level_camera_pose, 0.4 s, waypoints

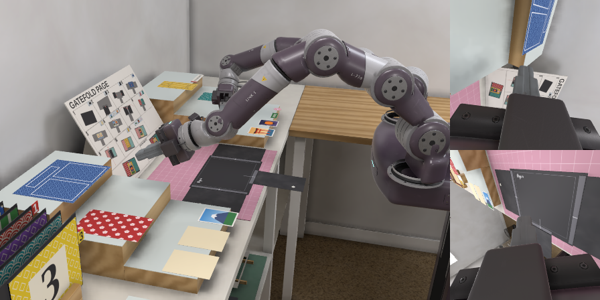R 2 586 1495, -13 64 -76, 11 77 63, 0. L -193 522 1117, -87 45 21, -43 -89 11, 0. Base. Camera 713, 1 41 91, 100 -2 0
R500647624487564424511577563000 L452630529413545521457411511000 B500500500

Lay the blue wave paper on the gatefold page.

R501646624487564424511577563000 L453630529413544521457410511000 B515500500
